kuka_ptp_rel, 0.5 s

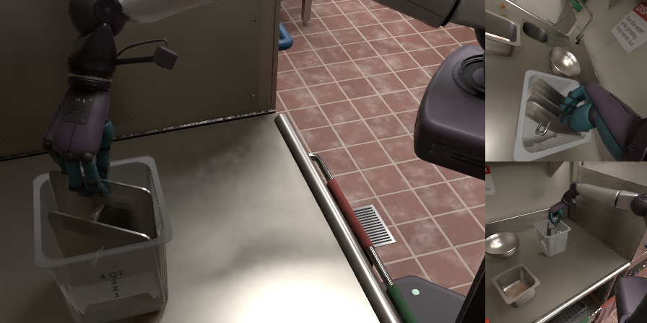R joints -16 75 76 50 -43 62 -48, 500 514 203, 0 0 -100, -25 97 0, 2, tips 15 38 124, 24 55 125, 6 55 125, -10 43 56, -22 42 51. Torso joints 810. Camera 36 931 784, 36 -65 -68, -87 -48 0

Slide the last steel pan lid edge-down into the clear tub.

PTP_REL {A1 -0.19, A2 0.16, A3 -0.26, A4 -0.21, A5 0.06, A6 -0.06, A7 -0.12}
GRIP(0.0)
